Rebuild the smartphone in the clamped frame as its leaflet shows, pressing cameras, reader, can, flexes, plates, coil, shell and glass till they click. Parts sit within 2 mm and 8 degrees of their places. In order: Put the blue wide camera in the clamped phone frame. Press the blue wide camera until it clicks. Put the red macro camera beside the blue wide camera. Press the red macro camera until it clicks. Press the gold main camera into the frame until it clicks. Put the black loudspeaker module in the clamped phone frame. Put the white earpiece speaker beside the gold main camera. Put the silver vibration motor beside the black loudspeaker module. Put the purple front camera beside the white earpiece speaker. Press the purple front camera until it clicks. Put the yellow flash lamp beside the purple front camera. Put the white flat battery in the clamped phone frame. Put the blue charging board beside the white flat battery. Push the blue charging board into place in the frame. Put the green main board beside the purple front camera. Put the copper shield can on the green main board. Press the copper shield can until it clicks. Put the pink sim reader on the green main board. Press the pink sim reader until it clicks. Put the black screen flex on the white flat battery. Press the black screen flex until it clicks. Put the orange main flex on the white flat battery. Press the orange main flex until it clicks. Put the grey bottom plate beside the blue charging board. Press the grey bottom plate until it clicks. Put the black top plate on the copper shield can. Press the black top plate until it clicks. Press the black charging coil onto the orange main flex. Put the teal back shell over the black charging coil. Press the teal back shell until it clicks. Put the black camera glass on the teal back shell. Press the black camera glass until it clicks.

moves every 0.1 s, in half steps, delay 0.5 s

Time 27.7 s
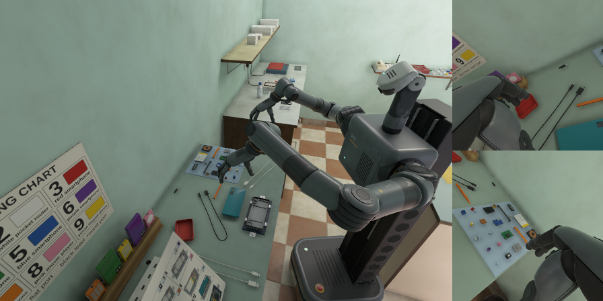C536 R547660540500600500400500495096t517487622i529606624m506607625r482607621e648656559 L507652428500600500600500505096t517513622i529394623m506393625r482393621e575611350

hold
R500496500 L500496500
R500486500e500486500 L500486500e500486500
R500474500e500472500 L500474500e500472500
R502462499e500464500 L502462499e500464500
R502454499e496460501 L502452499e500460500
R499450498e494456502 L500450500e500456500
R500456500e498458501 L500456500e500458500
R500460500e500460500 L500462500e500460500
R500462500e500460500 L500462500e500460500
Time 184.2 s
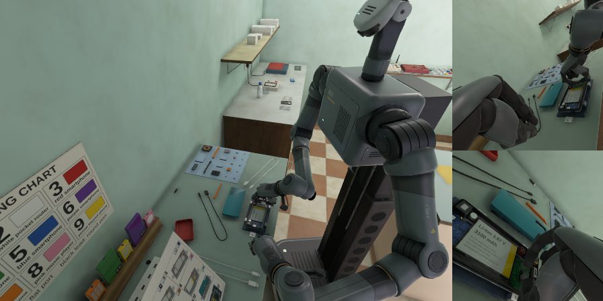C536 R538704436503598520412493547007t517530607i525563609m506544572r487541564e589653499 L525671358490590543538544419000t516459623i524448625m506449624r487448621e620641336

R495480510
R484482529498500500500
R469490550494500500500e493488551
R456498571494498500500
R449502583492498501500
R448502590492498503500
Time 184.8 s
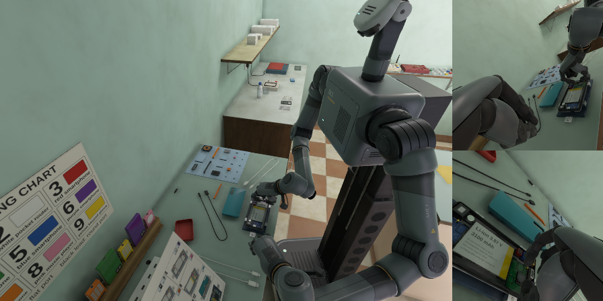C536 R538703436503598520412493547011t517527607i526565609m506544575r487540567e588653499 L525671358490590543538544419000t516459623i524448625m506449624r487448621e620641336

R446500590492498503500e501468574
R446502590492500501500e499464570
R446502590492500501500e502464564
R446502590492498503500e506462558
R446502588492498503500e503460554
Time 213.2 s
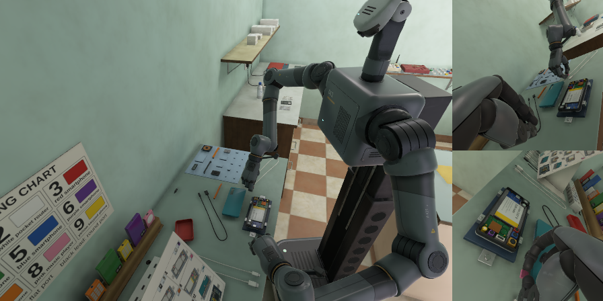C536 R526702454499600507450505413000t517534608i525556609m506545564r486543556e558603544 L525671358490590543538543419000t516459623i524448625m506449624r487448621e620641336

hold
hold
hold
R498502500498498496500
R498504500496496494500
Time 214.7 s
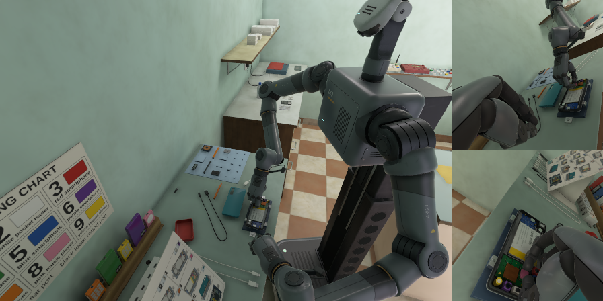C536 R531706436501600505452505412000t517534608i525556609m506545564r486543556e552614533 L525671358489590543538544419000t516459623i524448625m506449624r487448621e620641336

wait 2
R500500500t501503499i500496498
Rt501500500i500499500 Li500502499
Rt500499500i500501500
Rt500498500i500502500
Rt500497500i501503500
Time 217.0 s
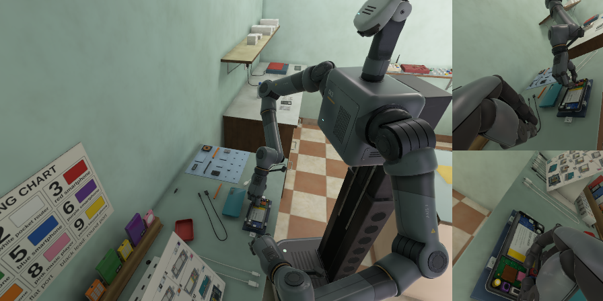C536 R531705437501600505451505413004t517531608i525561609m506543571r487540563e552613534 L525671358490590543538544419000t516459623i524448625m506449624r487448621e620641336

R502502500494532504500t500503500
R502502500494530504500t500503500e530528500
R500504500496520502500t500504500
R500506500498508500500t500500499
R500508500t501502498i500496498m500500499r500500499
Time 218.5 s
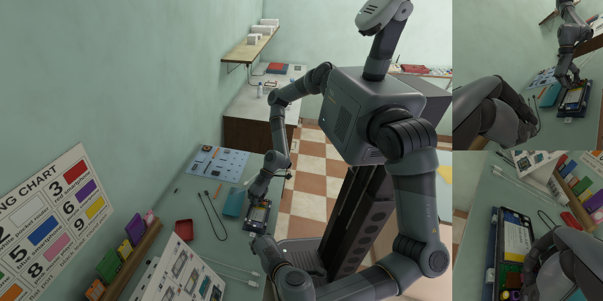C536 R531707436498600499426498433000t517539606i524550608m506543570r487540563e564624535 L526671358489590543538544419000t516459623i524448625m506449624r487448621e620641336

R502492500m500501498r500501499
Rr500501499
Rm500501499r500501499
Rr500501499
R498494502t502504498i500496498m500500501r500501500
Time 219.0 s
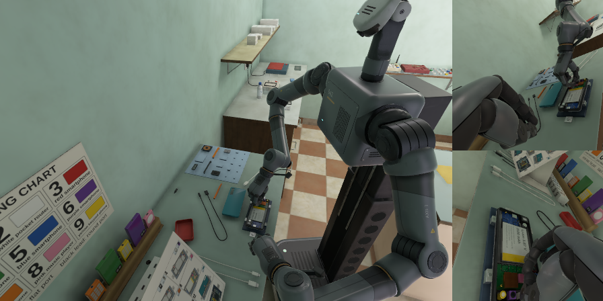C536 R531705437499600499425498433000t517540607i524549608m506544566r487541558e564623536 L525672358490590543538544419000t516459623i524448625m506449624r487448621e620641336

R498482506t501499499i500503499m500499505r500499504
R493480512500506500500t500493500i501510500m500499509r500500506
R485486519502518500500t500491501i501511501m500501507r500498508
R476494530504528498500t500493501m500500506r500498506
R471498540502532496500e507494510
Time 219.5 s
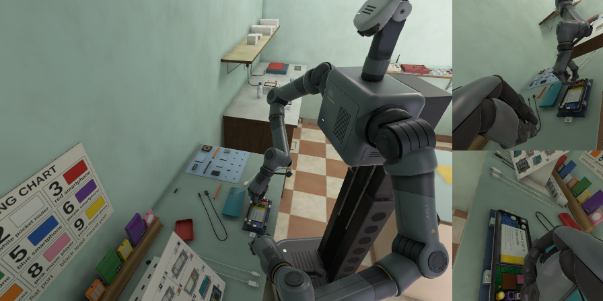C536 R531704437498600499426498433000t517540607i524549608m506545564r486543557e563622536 L525671358490590543538544419000t516459623i524448625m506449624r487448621e620641336

R467500546502534496500t501500500
R465502548504536498500r500500501
R463502550504536498500t500501500
R461502553502536496500
R456502559502536498500
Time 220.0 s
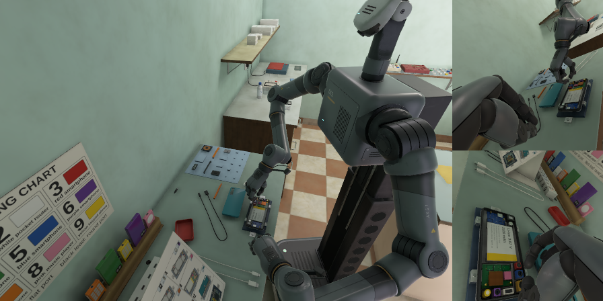C536 R528701441499600501418500443004t517532607i525560609m506544573r487540565e565621538 L525671358490590543538544419000t516459623i524448625m506449624r487448621e620641336

R452502567504534498500e501484510
R447502574504534496500e497480512
R441502578502536496500e499482512
R439504584500534496500e499480512
R437500586500532498500
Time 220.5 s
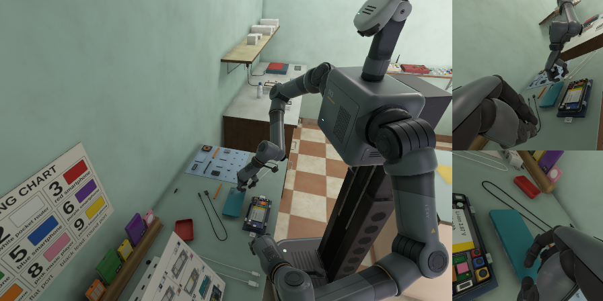C536 R518701455503600502404504474004t517532607i525561609m506544575r487540567e567620541 L525671358490590543538544419000t516459623i524448625m506449624r487448621e620641336

R435500586500530498500
R435502586502528496500
R435502586502528498500
R435502586500528498500e486486499
R441502584500528498500
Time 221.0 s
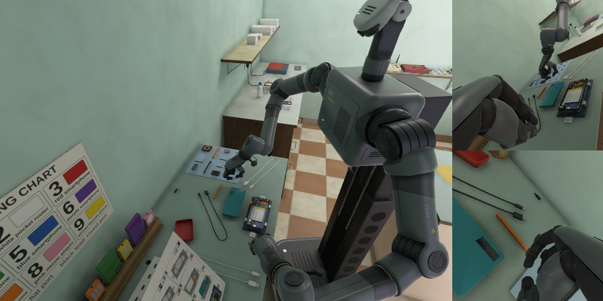C536 R502702478508600501401508510003t517532607i525561609m506544575r487540567e568614545 L525671358490590543538544419000t516459623i524448625m506449624r487448621e620641336

R445500578502526498500
R454504565502522498500
R463504548500518498500
R476508534500512498500
R487516519
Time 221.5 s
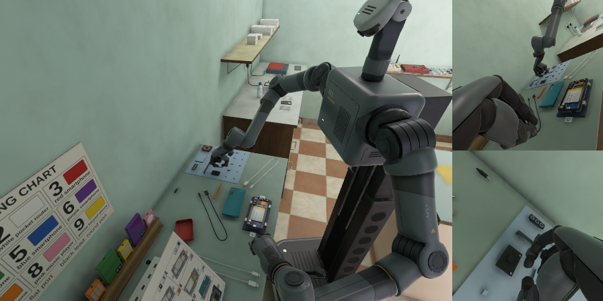C536 R484702502511599498408511537003t517532607i525561609m506544575r487540567e565611545 L525671358489590543538544419000t516459623i524448625m506449624r487448621e620641336

R493516510
hold
hold
hold
R500506500500500502500
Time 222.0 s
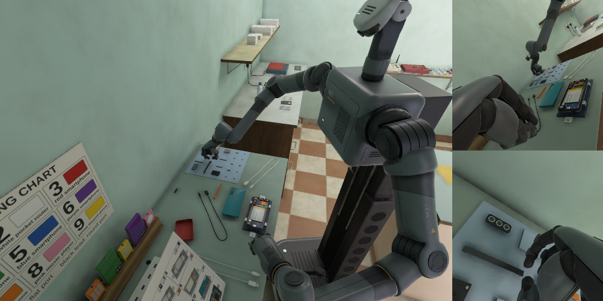C536 R474704516513599496415513552003t517532607i525561609m506544575r487540567e562612542 L525671358490590543538543419000t516459623i524448625m506449624r487448621e620641336

R498512500
R498516500
R500514500
R502508500
hold
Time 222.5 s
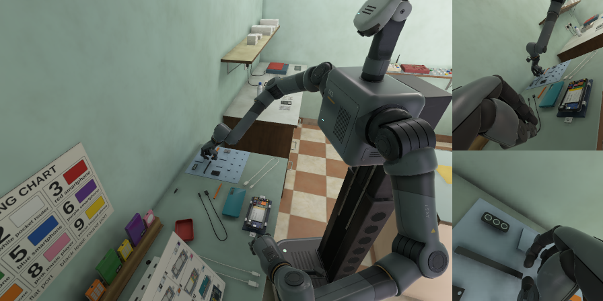C536 R473706518512599497415512552003t517532607i525561609m506544575r487540567e561613542 L525671358490590543538544419000t516459623i524448625m506449624r487448621e620641336

R500500500
hold
Rt500502500i500497500
Rt500504500i500495500
R500500500i500495500
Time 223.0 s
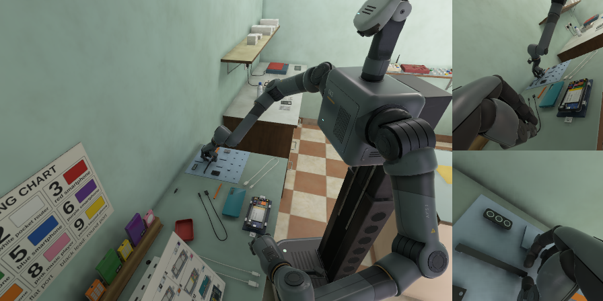C536 R473708517512599497415512552003t517532607i525561609m506544575r487540567e561615541 L525671358490590543538544419000t516459623i524448625m506449624r487448621e620641336

Rt500503500i500495500
Rt500503500i500495500
Rt500499500i500497500
Rt501501499i500498498r500500499
Rt501503497i500497497m500500497r500500497
hold
Rt501505498i500496498m500500497r500500497
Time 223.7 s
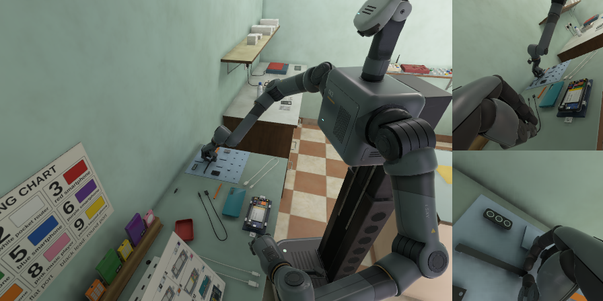C536 R473709517512599497415512552000t517536607i525556609m506544575r487540567e561615540 L525671358490590543538544419000t516459623i524448625m506449624r487448621e620641336

Rm500500497r500500497
Rm500500497r500500497
R500498500m500500497r500500497
R500488500
R504478496m500500497r500501498e499484510
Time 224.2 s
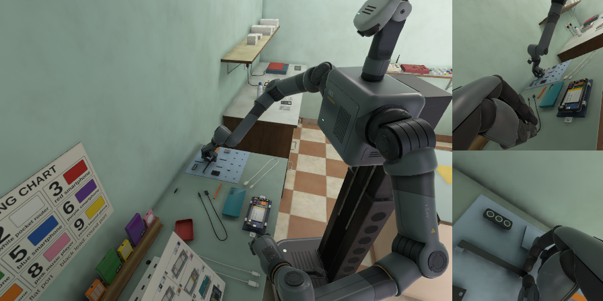C536 R473709517512599497415512552000t517535607i525554609m506544572r487540564e561615540 L525671358490590543538544419000t516459623i524448625m506449624r487448621e620641336

R515472481e503480514
R530470464
R544480441m500501499r500501499
R557492426502500498500
R563498420
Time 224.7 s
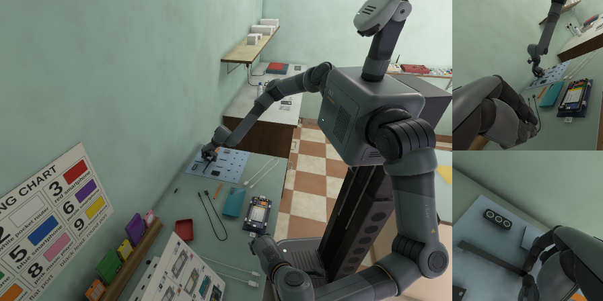C536 R473708517512599497415512552000t517535608i525555609m506544568r487540560e561614541 L525671358490590543538544419000t516459623i524448625m506449624r487448621e620641336

R563500418500500498500e504516494
R565500418e501518490
R563498418500500496500e499522484
R563500418e497528478
R563500418e496530476
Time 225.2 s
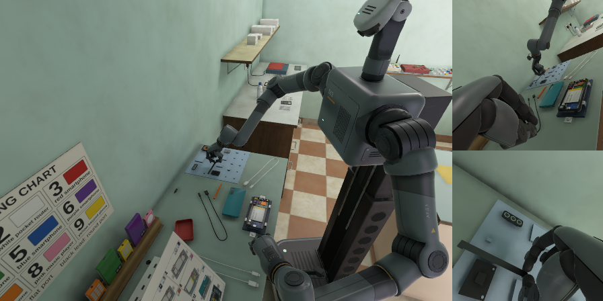C536 R484702503512599497415512552000t517535608i525555609m506545565r487542558e564613543 L525671358490590543538544419000t516459623i524448625m506449624r487448621e620641336

R565500418500500498500e496534470
R565500418e496536466 Lt500498499
R565500420500500496500
R563498420
R563498418
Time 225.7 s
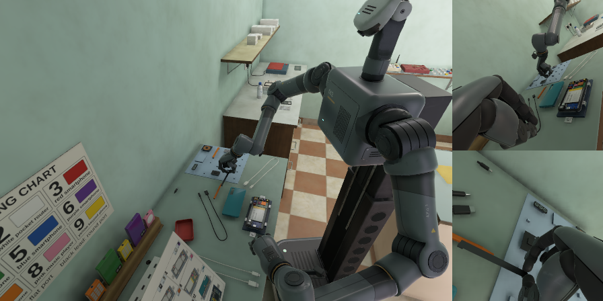C536 R502702480514599497416513552000t517535608i525555609m506545565r487542558e564620539 L525671358490590543538544419000t516459623i524448625m506449624r487448621e620641336

R561500418500500498500e495538446
R563500420e494534442
R561500422500500498500e500534440
R554502430e502532442
R542504443500500498500e503524452
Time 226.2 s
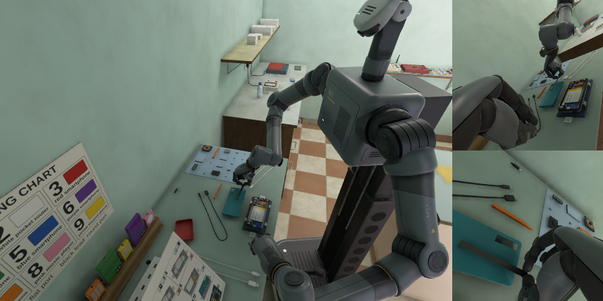C536 R520701457515599497416515552000t517535608i525555609m506545565r487542558e564631527 L525671358490590543538544419000t516459623i524448624m506449624r487448621e620641336

R528512464 Lt501497499
R513518483
R506512496
R502504500
hold
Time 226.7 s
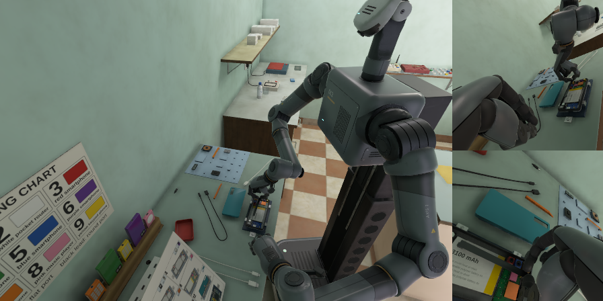C536 R536702436517599497416516552000t517535608i525555609m506545565r487542558e563640512 L525672358490590543538544419000t516459623i524448624m506449624r487448621e620641336

hold
R500502500500496500500
R498504500498494500500
R498504502496492502500
R498504500496492502500
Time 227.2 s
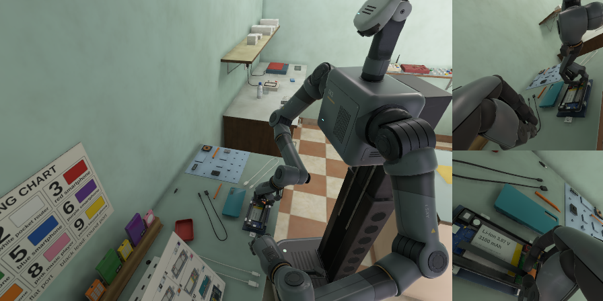C536 R539704433517598497416516552000t517535608i525555609m506545565r487542558e564641510 L525671358490590543538543419000t516459623i524448624m506449624r487448621e620641336

hold
R502504500
R502504500
R500504500
hold
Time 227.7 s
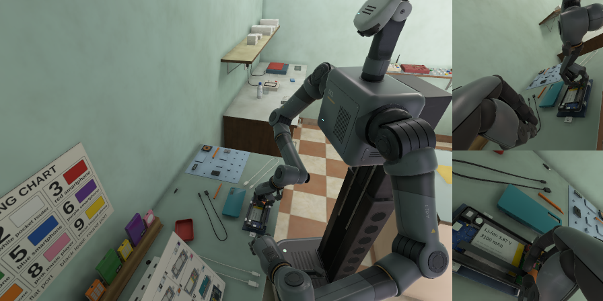C536 R538705433517599496414516548000t517535608i525555609m506545565r487542558e564640511 L525671358490590543538544419000t516459623i524448624m506449624r487448621e620641336

R500502500
hold
hold
hold
Rt501503499i500498499
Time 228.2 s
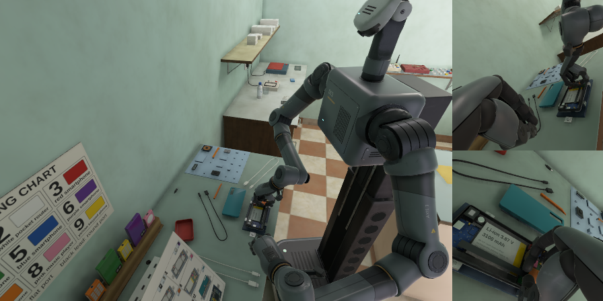C536 R538706433517599496413516547000t517535608i525555609m506545565r487542558e564640511 L525671358490590543538544419000t516459623i524448624m506449624r487448621e620641336

Rt500500499i500499500
Rt500499500i500501500
Rt500498500i500502500
Rt500497500i500503500
Rt500497500i500506500m500499504r500499504
Rm500499507r500499505
Ri500503500m500499507r500499506
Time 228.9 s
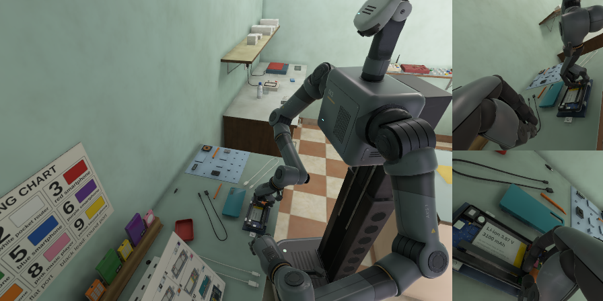C536 R538706432517599496413516547000t517535608i525554609m506545565r487542558e564640511 L525671358490590543538544419000t516459623i524448624m506449624r487448621e620641336

hold
hold
R500498502r500500501
R500490502
R500488500
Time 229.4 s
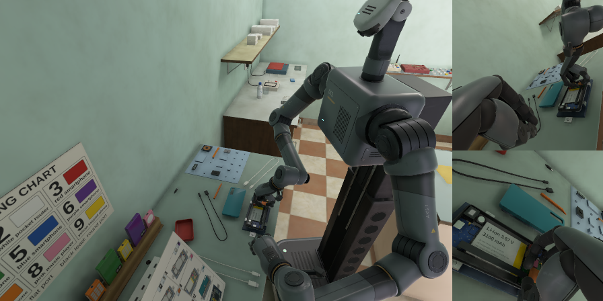C536 R538706432517599496413516547003t517532608i525560609m506544569r487541561e564640511 L525671358490590543538544419000t516459623i524448624m506449624r487448621e620641336

Rm500501501r500500501
Rt500501500 Lt500498499
Rm500500501
Rm500500501
R498500494500502502500t500505500i499495500
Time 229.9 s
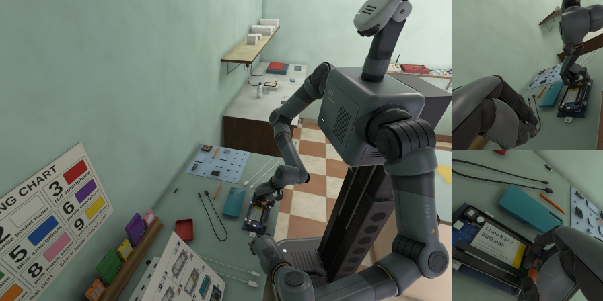C536 R538705433516599496413516547004t517531608i525561609m506543573r487540565e564640512 L525671358490590543538544419000t516459623i524448624m506449624r487448621e620641336

R495502484502504506500
R494502470503506510500i499495500
R491502456503508512500t500503500i499495500
R489502455503510512500t500503500i499495500e493508446
R490502465503508510500t500503500 Lt501497500
R493502478501504508500t500504500
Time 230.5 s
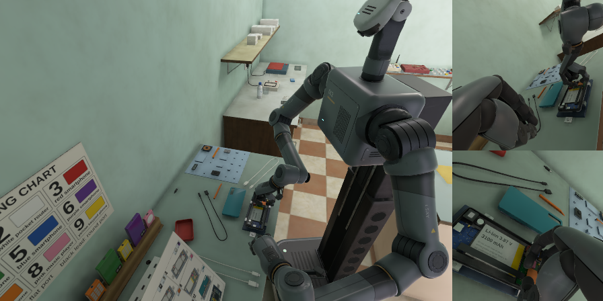C536 R538705432516599496413516547002t517533608i525560609m506544575r487540566e564640511 L525671358490590543538544419000t516459623i524448624m506450624r487448621e620641336

R497504492t501501499i500498499
R500508500t501503498i500495497m500500498r500500499
R502512502t501502499i500496498m500500497r500500497
R502512500t500502499m500500497
R502516500t501504499i500496498m500500497r500500497
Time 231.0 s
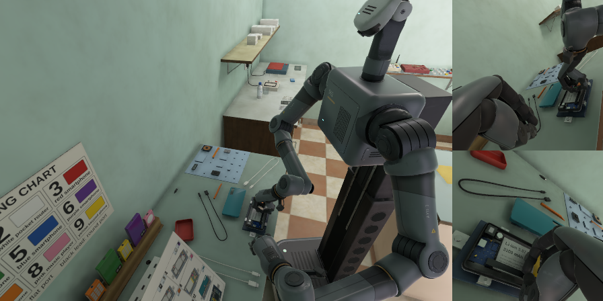C536 R535706421506600498416506554000t517539608i524552610m506544575r487540566e563643497 L525671358490590543538544419000t516459623i524448624m506450624r487448621e620641336

R502518500t501506498i500494497m500500497r500500497
Rt501506498m500500497
R502510500m500500497r500500497
R504498500m500500497 Lt500497499
R504490502m500500497r500501497
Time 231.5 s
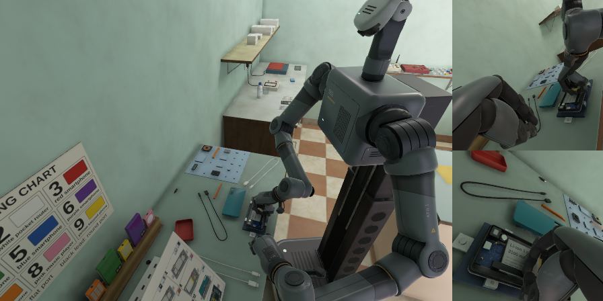C536 R535707421504600498416504555000t517540607i524550608m506544572r487540563e563643497 L525671359489590543538544419000t516459623i524448624m506449624r487448621e620641336

R502484500m500500497
R500484500r500501498
Rm500501498r500501499
Rr500501499
hold
